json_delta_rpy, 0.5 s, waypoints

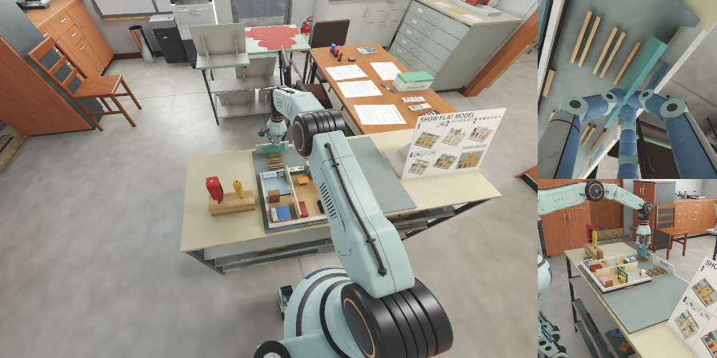R 688 54 105, 1 0 -100, 100 1 1, 1, tips 0 -12 147, 5 4 146, -5 4 146. Base. Camera 39 198 774, 55 -9 -83, -17 -99 0

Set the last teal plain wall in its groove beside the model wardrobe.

{"arm": {"position": {"x": -81.7, "y": 8.2, "z": 68.9}, "rotation": {"roll": 0.7, "pitch": 0.7, "yaw": 0.0}, "grip": 0.13, "thumb": {"thumb_x": 0.0, "thumb_y": 21.3, "thumb_z": -13.0}, "index": {"index_x": -23.8, "index_y": -14.9, "index_z": -19.8}, "middle": {"middle_x": 23.2, "middle_y": -14.8, "middle_z": -18.7}}}
